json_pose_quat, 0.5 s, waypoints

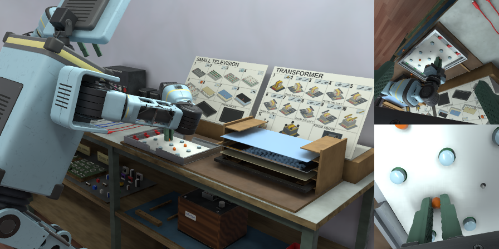R 544 -90 831, 0 0 -100, -99 14 0, 12. L 365 193 1175, 17 -45 -88, 86 50 -9, 110. Base. Camera -564 -1252 1353, 70 66 -28, 69 -72 3
{"right": {"position": [0.544, -0.090, 0.831], "rotation": [0.000, -0.656, 0.755, -0.002], "gripper": 0.012}, "left": {"position": [0.365, 0.193, 1.175], "rotation": [0.188, 0.474, 0.845, -0.159], "gripper": 0.110}, "base": [0.000, 0.000, 0.000]}

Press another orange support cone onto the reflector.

{"right": {"position": [0.545, -0.090, 0.831], "rotation": [-0.002, -0.656, 0.755, -0.001], "gripper": 0.027}, "left": {"position": [0.367, 0.193, 1.174], "rotation": [0.187, 0.474, 0.846, -0.159]}}
